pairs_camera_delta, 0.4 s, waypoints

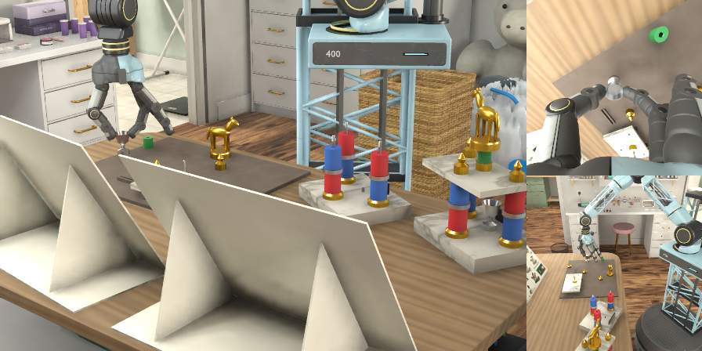R -320 -104 1989, 1 94 34, 94 -12 31, 26, tips 0 -26 175, 30 107 171, 0 23 177, -30 103 173. Camera 659, -2 -94 -34

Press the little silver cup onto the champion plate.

position x=+0 y=-4 z=-1 rotation rx=-0.1 ry=+0.2 rz=+0.1 grip=-14 thumb thumb_x=+0 thumb_y=+35 thumb_z=-18 index index_x=+0 index_y=+1 index_z=-1 middle middle_x=+0 middle_y=-52 middle_z=-32 ring ring_x=+0 ring_y=-6 ring_z=+3
